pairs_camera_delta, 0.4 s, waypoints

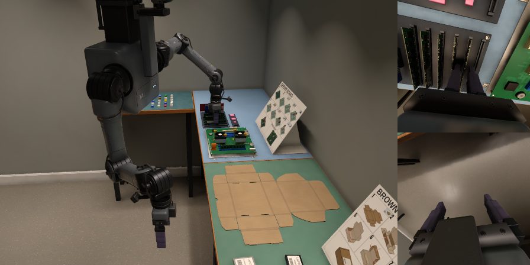R -118 336 1119, 1 90 44, -4 44 -90, 94. L 106 -76 2091, 1 90 44, 7 44 -89, 19. Base. Camera 897, -1 -90 -45

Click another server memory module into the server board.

L: position x=+0 y=+0 z=+0 grip=-17 | base forward=+0 left=+0 turn_left=+0.0
